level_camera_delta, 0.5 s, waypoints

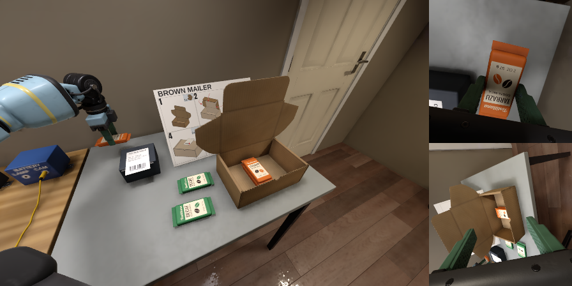R 359 158 142, -27 71 65, 24 71 -67, 80. L -412 353 465, 0 100 0, -31 0 95, 48. Base. Camera 445, 0 63 78, 100 0 0

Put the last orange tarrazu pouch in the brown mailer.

R500500500 L651429387495532494495 B500500500
